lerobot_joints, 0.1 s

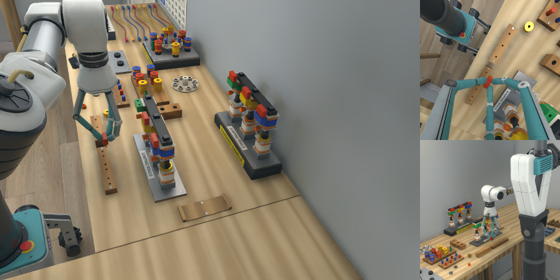R joints 44 51 -80 130 51 -88 83, 384 -159 75, 0 0 -100, 100 -10 0, 12, tips 0 -15 199, 8 6 200, -10 6 199. Torso joints 497. Base. Camera 285 -829 630, 39 65 -65, 89 -45 8
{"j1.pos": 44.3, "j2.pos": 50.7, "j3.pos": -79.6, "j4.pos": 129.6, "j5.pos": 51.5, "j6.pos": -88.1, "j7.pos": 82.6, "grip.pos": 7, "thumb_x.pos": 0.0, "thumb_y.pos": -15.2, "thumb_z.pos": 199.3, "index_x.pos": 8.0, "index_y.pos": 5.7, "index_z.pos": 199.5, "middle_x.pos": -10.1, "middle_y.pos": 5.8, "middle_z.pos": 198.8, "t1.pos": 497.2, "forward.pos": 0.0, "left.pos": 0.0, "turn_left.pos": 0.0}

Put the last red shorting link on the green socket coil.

{"j1.pos": 51.3, "j2.pos": 49.3, "j3.pos": -76.1, "j4.pos": 128.6, "j5.pos": 60.8, "j6.pos": -92.3, "j7.pos": 81.2, "grip.pos": 0, "thumb_x.pos": 0.0, "thumb_y.pos": -10.5, "thumb_z.pos": 197.7, "index_x.pos": 4.1, "index_y.pos": 1.1, "index_z.pos": 197.6, "middle_x.pos": -8.9, "middle_y.pos": 3.0, "middle_z.pos": 198.6, "t1.pos": 497.0, "forward.pos": -0.1, "left.pos": 0.0, "turn_left.pos": 0.0}
